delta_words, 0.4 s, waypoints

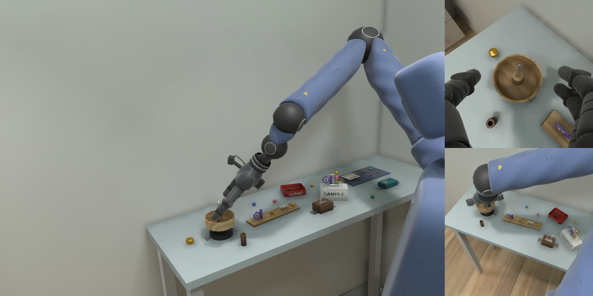R -37 542 1099, -62 76 20, 31 0 95, 119, tips 0 -71 177, 15 70 178, -15 70 178. Camera 1505, -3 30 95, 100 8 0

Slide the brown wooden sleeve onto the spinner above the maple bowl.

R right 3 up 10 near 4 tipnear 1 cw 1 tipright 2 close 11t500510500i500492500m500492500
